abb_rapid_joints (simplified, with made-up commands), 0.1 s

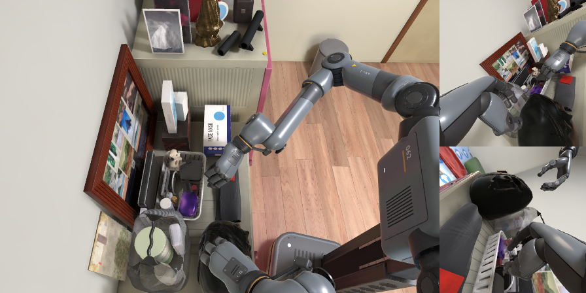R joints 45 57 -63 115 38 -24 -12, 594 -15 1210, 62 16 -77, 6 97 25, 12, tips 17 26 124, 25 66 125, 6 44 74, -13 40 67. L joints 4 75 10 138 76 -64 26, 495 234 1360, 11 -17 -98, -89 42 -18, 30, tips 17 -24 123, 26 -70 125, 6 -70 125, -15 -70 121. Torso joints 924. Camera 494 361 2058, 10 -50 -86, -97 -22 2
T_ROB_R: MoveAbsJ [44.8,56.5,-63.2,115.1,38.0,-23.6,-11.6], v10, fine, tool0;
T_ROB_R: g_MoveTo 12.2;
T_ROB_R: Set_thumb [16.5,26.5,123.9];
T_ROB_R: Set_index [25.2,66.2,125.3];
T_ROB_R: Set_middle [5.6,44.0,74.5];
T_ROB_R: Set_ring [-13.1,40.3,66.7];
T_ROB_L: MoveAbsJ [4.0,74.9,9.7,138.1,76.2,-64.4,25.8], v10, fine, tool0;
T_ROB_L: g_MoveTo 29.9;
T_ROB_L: Set_thumb [16.7,-23.6,123.4];
T_ROB_L: Set_index [25.6,-70.1,124.7];
T_ROB_L: Set_middle [5.6,-69.8,125.0];
T_ROB_L: Set_ring [-14.6,-69.8,121.3];
Set_torso [924.1];

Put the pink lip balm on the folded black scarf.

T_ROB_R: MoveAbsJ [59.2,60.2,-75.8,112.8,56.8,-15.6,-25.3], v600, fine, tool0;
T_ROB_R: g_MoveTo 13.2;
T_ROB_R: Set_thumb [16.6,25.5,123.9];
T_ROB_R: Set_index [25.2,67.2,125.3];
T_ROB_R: Set_middle [5.6,44.1,74.6];
T_ROB_R: Set_ring [-13.1,40.3,66.8];
T_ROB_L: MoveAbsJ [3.9,74.9,9.7,138.1,76.2,-64.5,25.7], v10, fine, tool0;
T_ROB_L: Set_thumb [16.8,-24.0,123.5];
T_ROB_L: Set_index [25.5,-70.1,124.7];
T_ROB_L: Set_ring [-14.3,-69.9,121.2];
